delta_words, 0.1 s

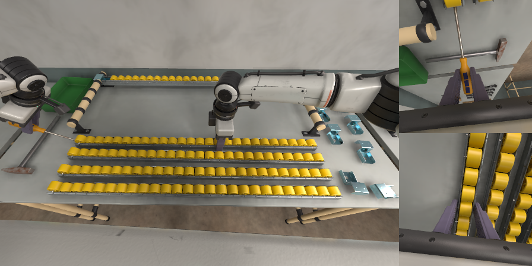R 74 507 317, 1 100 0, -2 0 -100, 40. L -573 418 327, -63 78 1, -1 0 -100, 22. Base. Head 3 54. Camera 525, 0 81 58, 100 0 0

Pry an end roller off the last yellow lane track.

R left 1 tipaway 0 close 39 L left 1 down 1 tipaway 0 close 21 B500500500 E501500
